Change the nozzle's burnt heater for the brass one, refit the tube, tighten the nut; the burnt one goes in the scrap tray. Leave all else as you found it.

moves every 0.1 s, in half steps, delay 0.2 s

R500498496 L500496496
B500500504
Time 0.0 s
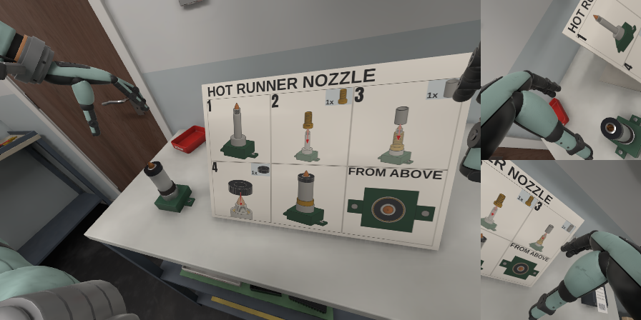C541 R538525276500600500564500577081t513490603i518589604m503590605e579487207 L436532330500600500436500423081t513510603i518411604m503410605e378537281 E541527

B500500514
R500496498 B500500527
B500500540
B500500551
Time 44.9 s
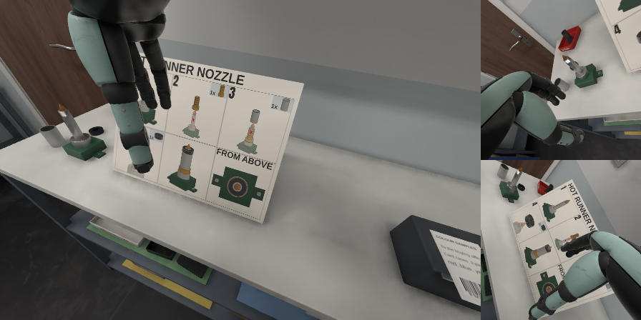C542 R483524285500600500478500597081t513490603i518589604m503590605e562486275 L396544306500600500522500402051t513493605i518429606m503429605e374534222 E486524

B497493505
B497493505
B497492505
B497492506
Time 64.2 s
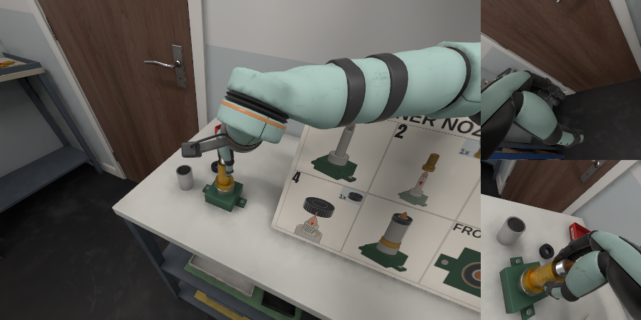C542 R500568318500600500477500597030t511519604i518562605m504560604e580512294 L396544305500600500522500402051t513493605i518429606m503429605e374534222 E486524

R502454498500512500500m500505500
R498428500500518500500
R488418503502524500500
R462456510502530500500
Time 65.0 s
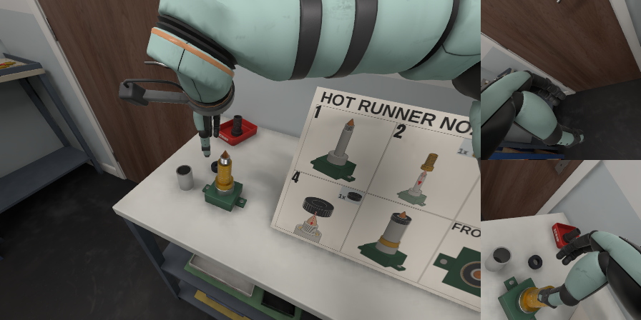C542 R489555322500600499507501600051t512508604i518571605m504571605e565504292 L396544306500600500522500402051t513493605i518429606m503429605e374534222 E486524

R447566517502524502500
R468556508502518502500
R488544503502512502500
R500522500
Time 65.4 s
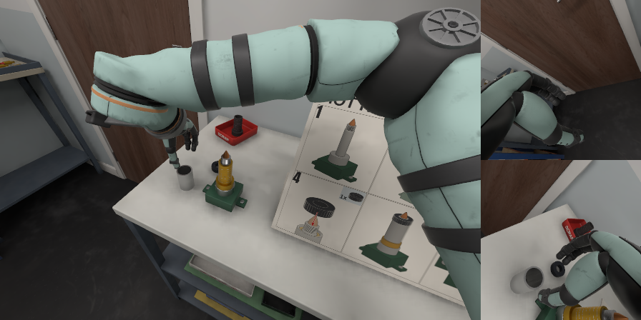C542 R475570326501600499526501597051t512508604i518571605m504571605e544510294 L396544305500600500522500402051t513493605i518429606m503429605e375534222 E486524

R502506498
hold
R502498498500500500500
R504500498t500502500i500498500m500498500
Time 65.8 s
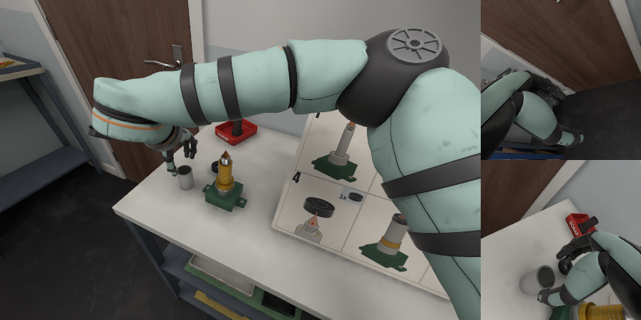C542 R474574326500600500529500596051t512508604i518571605m504571605e541514295 L396544305500600500522500402051t513493605i518429606m503429605e374534222 E486524

R506514500t500505500i500497500m500499500
R506530500t500502500i500498500m500498500
R506536500t500505500i500497500
R504532500t500499500i500500501
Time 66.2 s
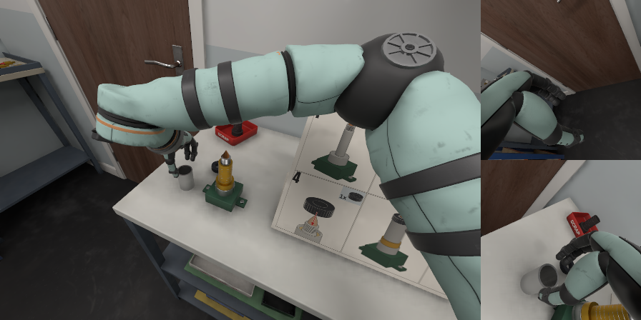C542 R475577327500600500529500596047t512510604i518569605m504570605e541515296 L396544305500600500522500402051t513493605i518429606m503429605e375534222 E486524

R502518498t500499500i500501500
Ri500501500
hold
hold
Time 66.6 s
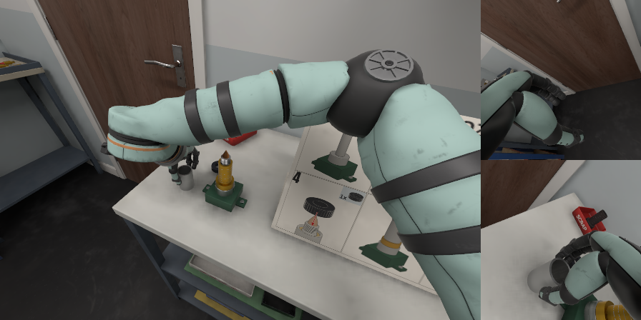C542 R475583327500600500529500596045t512511604i518568606m504569605e540518297 L396544305500600500522500402051t513493605i518429606m503429605e375534222 E486524

Rt500503500i500497500m500497500
R502498498500498500500t500509500i500492500m500492500
Rt500512500i500488500m500488500
R504496498500498500500t500503500i500498500m500499500
Rt501508499i500496499m500499499
Rt502516496i500491497m500498498
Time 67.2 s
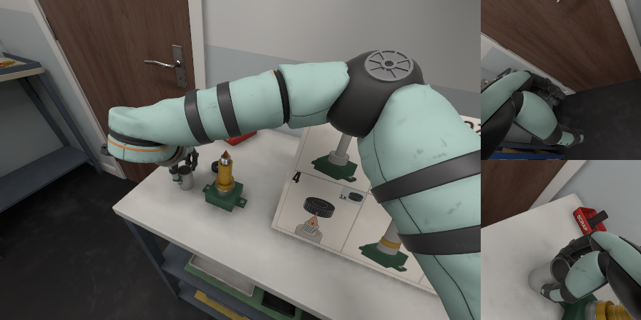C542 R475583326500600500529500596033t512516604i518562606m504562605e540519297 L396544305500600500522500402051t513493605i518429606m503429605e374534222 E486524

R502496498500502500500t502518495i499488497m500495498
R502494498500504500500t501518496i499487497m500494499
R502478498500506502500t501517496
R502458498500508502500
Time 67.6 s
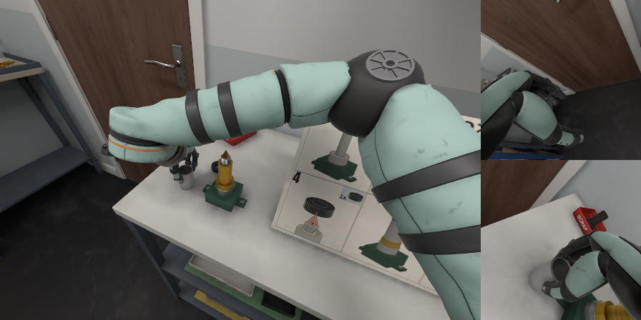C542 R475583326501600500529500596030t513519604i518562605m504562604e540518297 L396544305500600500522500402051t513493605i518429606m503429605e374534222 E486524

R502434498500512500500
R502414498502516500500
R502404498502518500500e485462475
R504400498500518500500
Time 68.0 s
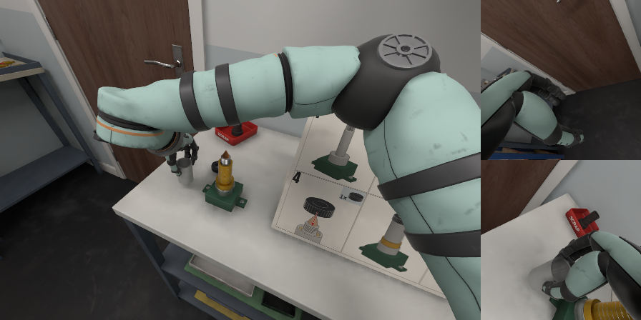C542 R475575326500600499535501594030t513519604i518562605m504561605e540514295 L396544305500600500522500402051t513493605i518429606m503429605e374534221 E486524

R514402495500520500500
R527408489500522500500
R551428479500520500500
R575448474500520498500
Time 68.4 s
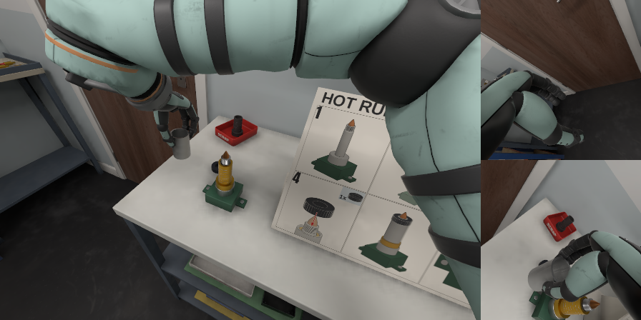C542 R476554326500600500548500588030t513519604i518562605m504561605e538504288 L396544305500600500522500402051t513493605i518429606m503429605e375534222 E486524

R589464470500522498500
R589482470500522500500
R565518477500522500500
R537552486500520498500e517524523
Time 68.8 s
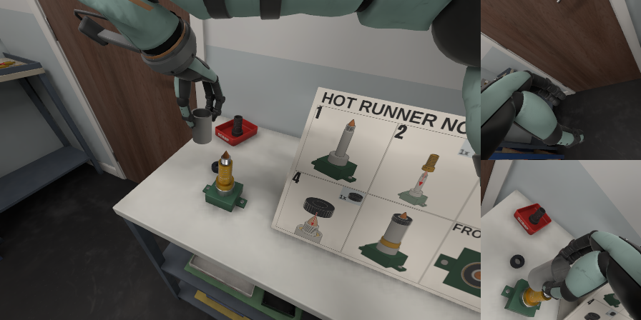C542 R490542322500600500562500579030t513519604i518562605m504561605e549494283 L396544306500600500522500402051t513493605i518429606m503429605e374534222 E486524

R516554495498514498500
R506538498498510498500
R504516498
hold
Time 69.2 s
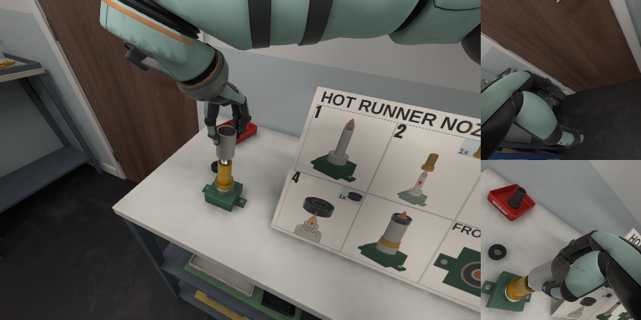C542 R499550319500600500572500569030t513519604i518562605m504561605e555497286 L396544306500600500522500402051t513493605i518429606m503429605e374534222 E486524

R504496496
hold
hold
R500502498498500498500
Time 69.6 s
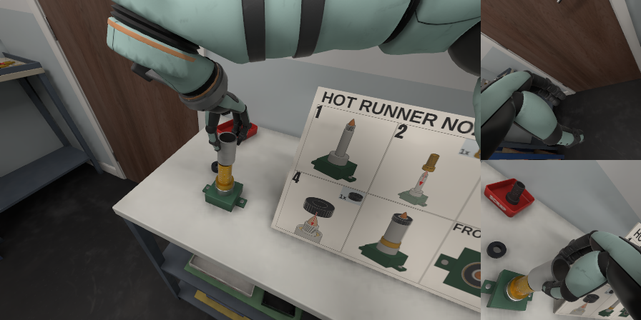C542 R500552319500600500574500568030t513519604i518562605m504561605e555498287 L396544305500600500522500402051t513493605i518429606m503429605e374534222 E486524

R500504496496500498500
R502506496496500498500
R504506496
R504506498
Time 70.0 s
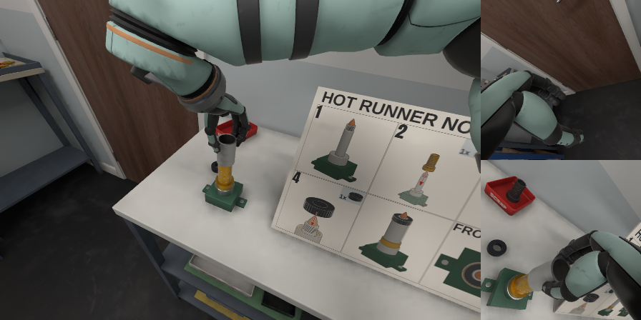C542 R500553319501600498573500568030t513519604i518562605m504561605e554498287 L396544305500600500522500402051t513493605i518429606m503429605e374534222 E486524

R502506498
R502504498
hold
hold
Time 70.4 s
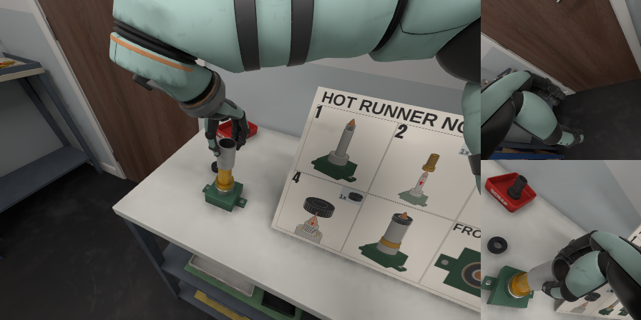C542 R500556318502600497574500568030t513519604i518562605m504561605e554499288 L396544305500600500522500402051t513493605i518429606m503429605e374534222 E486524

hold
R504512498
R502530498
R502538498
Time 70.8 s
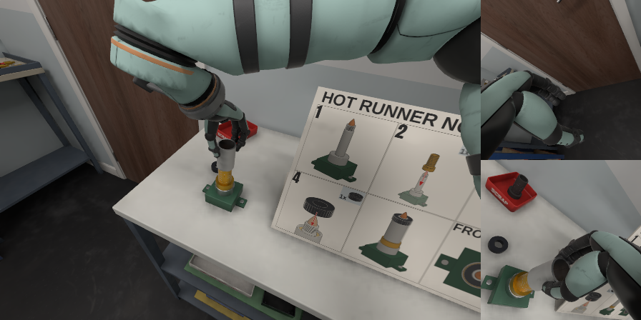C542 R500556318502600497573500568030t513519604i518562605m504561605e554499288 L396544305500600500522500402051t513493605i518429606m503429605e374534222 E486524

R502540498
R504530498t500518495m500494498
R504520498
hold
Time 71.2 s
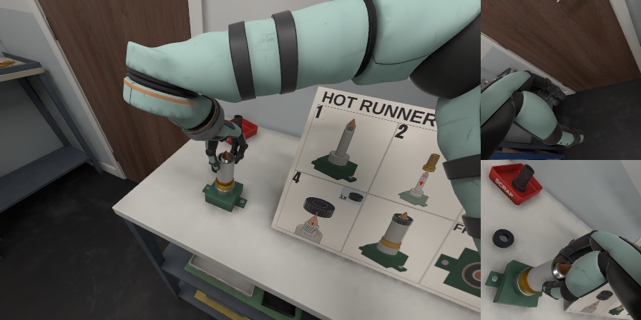C542 R500566318502600497574500568030t513519604i518562605m504561605e553503291 L396544305500600500522500402051t513493605i518429606m503429605e374534222 E486524

hold
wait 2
R504500498t500509498i500494499m500497499
R504500498500498500500t501500500i500500501m500499500
R502500498500496500500t500499500i500501500m500501500
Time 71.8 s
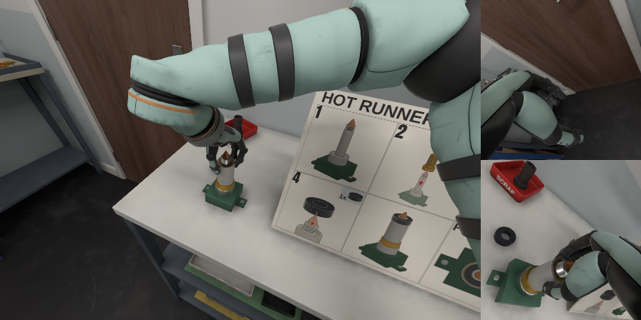C542 R500567318502600497573500568030t512519604i518562605m503561605e553505292 L396544305500600500522500402051t513493605i518429606m503429605e374534222 E486524

Rt500499500i500502500m500502500
Rt500498500i500502499m500503500
R502496498500502502500t500498500i500503500m500503500
Rt500491500i500508500m500508500
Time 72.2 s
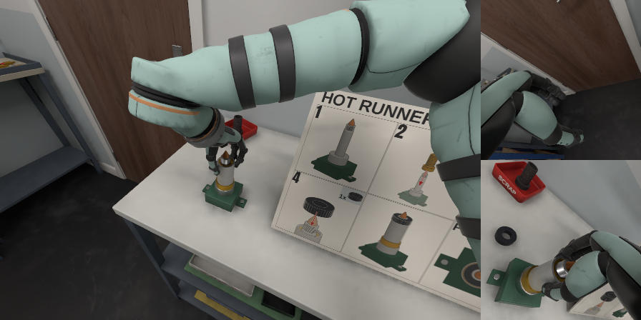C542 R500568318502600498572500569034t512517604i518564605m503562605e553505292 L396544305500600500522500402051t513493605i518429606m503429605e374534222 E486524

R504494498500504500500i500506500
R504478498
R502458500502504500500
R502434500502508500500
